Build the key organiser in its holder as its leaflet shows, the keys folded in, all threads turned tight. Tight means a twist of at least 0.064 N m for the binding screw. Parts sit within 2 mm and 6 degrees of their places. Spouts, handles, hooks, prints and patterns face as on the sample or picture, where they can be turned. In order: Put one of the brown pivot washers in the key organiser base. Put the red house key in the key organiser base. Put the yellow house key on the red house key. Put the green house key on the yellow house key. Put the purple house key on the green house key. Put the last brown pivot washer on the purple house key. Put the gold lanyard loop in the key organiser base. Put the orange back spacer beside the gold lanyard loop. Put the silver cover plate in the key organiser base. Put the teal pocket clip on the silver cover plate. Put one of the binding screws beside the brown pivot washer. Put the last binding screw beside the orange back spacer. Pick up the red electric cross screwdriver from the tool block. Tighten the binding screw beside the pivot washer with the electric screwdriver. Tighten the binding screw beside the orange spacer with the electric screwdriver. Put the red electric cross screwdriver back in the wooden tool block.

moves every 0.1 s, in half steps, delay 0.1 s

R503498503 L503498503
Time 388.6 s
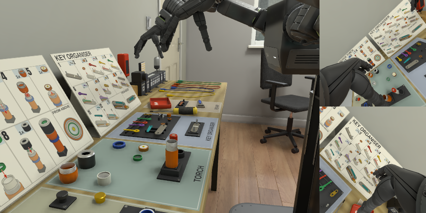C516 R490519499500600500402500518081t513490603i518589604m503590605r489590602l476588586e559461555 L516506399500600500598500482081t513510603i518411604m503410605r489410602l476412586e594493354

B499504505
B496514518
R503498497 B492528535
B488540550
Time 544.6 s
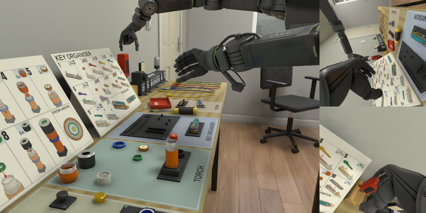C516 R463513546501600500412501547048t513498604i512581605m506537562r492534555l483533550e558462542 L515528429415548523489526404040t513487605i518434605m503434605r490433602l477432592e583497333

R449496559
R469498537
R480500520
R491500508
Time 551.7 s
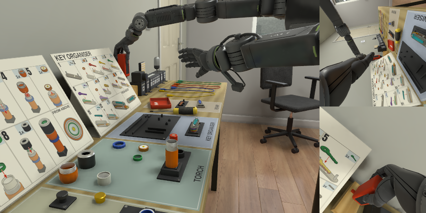C516 R456529554500600501409500541035t513514605i518562606m504562605r489562602l477572593e552474534 L515528429415548523489526404025t551414562i523380583m503373588r486383586l467399574e584497333

Lt492510513i502516514m501572512r502551515l503524513
Lt487516515i501521515m501589476r505582490l511560505
Lt483517513i501517511m501565451r505571456l514566476
Lt485509504l509545462
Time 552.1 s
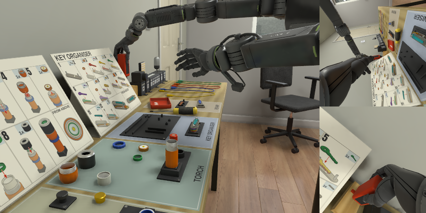C516 R456529554500600501409500541035t513514605i519562606m504562605r489562602l477572593e552474534 L515528429415548523489526404000t542423574i524394595m504442600r488432601l473425587e584497333

Lt492505502i500507503m500502479r501507471l505513466
Lt497502499m500499494l503499487
Lt499503501r500499495l501499495
R506486497 L506500500503498497500m500500499
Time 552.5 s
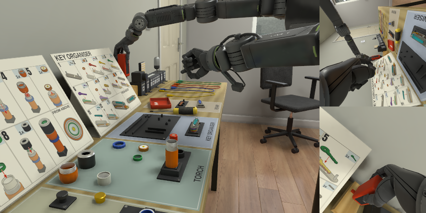C516 R456529554500600501409500541035t513514605i519562606m504562605r489562602l477572593e552474534 L515528429415548523489526404000t528432579i524407601m505466555r492470553l481469548e583497333

R504470496 L507500501504494490500r500500498
R504444496 L513500504506486483500t500501500r500500499l500500499
R504420496 L518500507509480475500
R508390494e501446499 L527502510511472463500
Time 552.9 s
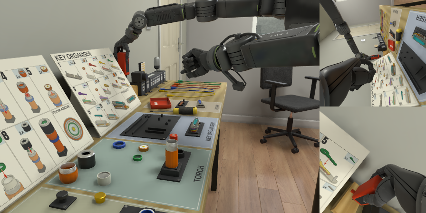C516 R456524554501600501409500541035t512514605i519562606m504562606r489562603l477572593e552471535 L515528430418553520495528404000t527435580i524408602m505466554r492469550l482469546e583497333

R513366490 L532502516517464452500
R535372470500496500500t504546479i498472490r501492498 L535504516520460443500
R565404446500490500500 L537506517520458441500
R595442422500486500500 L537506517520456441500e473508530
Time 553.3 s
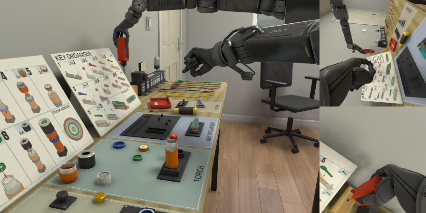C516 R457507552500600501409500541035t512514605i517562606m504562606r489562603l477572593e554463537 L520529432429569512518534408000t527435579i524408602m505466554r492469549l481468546e581498335

R616472404499484501500 L538510518520454438500e473510532
R625492393499482501500 L541518518521452436500e476516535
R623504380500480500500 L542530520523452435500e480524537
R613512370499480499500 L544548518521456439500
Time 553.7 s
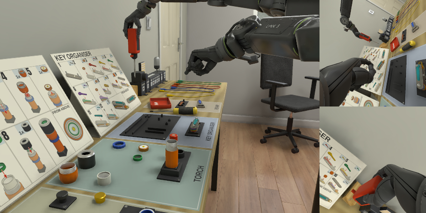C516 R473501539499600501406499534035t512514605i514562605m503562605r489562602l477572593e569457551 L526532435454589507552533421000t527435579i524408602m505466554r492469549l481468546e577500340

R599516359499478499500 L542576517517462446500
R588518350499478499500e503494500 L541600516513472459500
R581518346499478499500e486486486 L535618513507482476500
R577520345499480499500e472480474 L531622511
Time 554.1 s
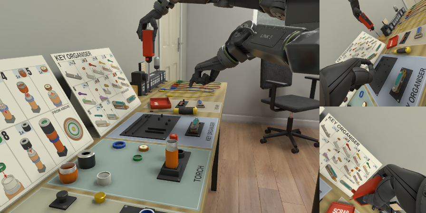C516 R491504515498600501402498521035t513514605i514562605m503562605r489562602l477572593e575457556 L534545439484598510578519440000t527435579i524408602m505466554r492469549l481468546e578510346

R575520343499480499500e459480465 L525618509
R574520345499480499500e449478455 L521602507
R574522345499478499500e442476445 L514578503
R574522345499478499500e435474432 L510554501
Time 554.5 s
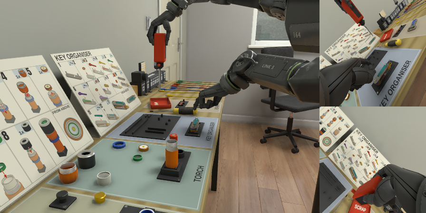C516 R502507493498600501401498512035t513514605i514562605m503562605r489562602l477572593e571455552 L538562440487599510580517442000t527435579i524408602m505466554r492469549l481468546e582518349

R575522343499478499500e432464415 L506534500
R575522343500480500500e430456395 L504522499
R575524346500482500500e432450378 L503516497
R572526352500486500500e438448364 L503512497
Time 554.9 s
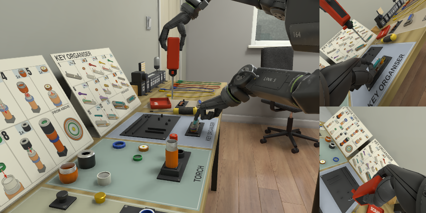C516 R513511469498600501400498500035t513514605i514562605m503562605r489562602l477572593e560449539 L539570440486599510579517442000t527435579i524408602m505466554r492469549l481468546e584521350

R567528363e449452358 L503510497
R558528386e464458367 L504508499
R543526415499498499500e475476395 L504510499
R528524446t502546478i503471489e483492429 Li500502501
